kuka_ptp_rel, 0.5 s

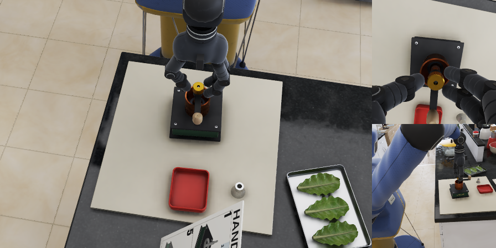R joints 138 14 -109 108 -69 42 87, 620 71 157, 0 -1 -100, -12 99 -1, 27, tips 0 -26 176, 15 24 178, -15 24 178. Torso joints 482. Camera 1299 131 1122, -51 -6 -86, -15 99 2

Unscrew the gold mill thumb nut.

PTP_REL {A1 -3.30, A2 0.76, A3 4.55, A4 -0.34, A5 -5.31, A6 -1.87, A7 40.84}
GRIP(27.3)
